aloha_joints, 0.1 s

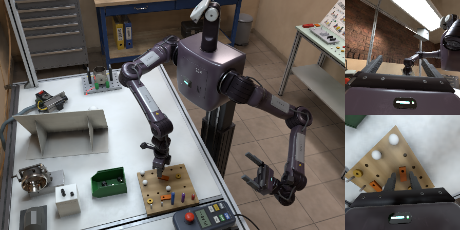R joints 89 -8 -115 81 -65 3 57, 397 95 68, 0 0 -100, -83 -55 0, 36. L joints 121 140 -133 96 -39 101 -146, 250 445 318, 45 -69 57, -84 -55 0, 110. Torso joints 862. Base. Camera 1031 860 1282, -51 -56 -65, -76 65 3
[2.106, 2.447, -2.326, 1.673, -0.680, 1.764, -2.542, 1.00, 1.561, -0.135, -2.010, 1.422, -1.133, 0.055, 0.988, 0.33, 0.862, 0.000, 0.000, 0.000]

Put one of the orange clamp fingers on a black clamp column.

[2.107, 2.447, -2.326, 1.673, -0.680, 1.764, -2.541, 1.00, 1.522, -0.145, -2.039, 1.390, -1.101, 0.032, 0.964, 0.33, 0.862, 0.000, 0.000, 0.000]
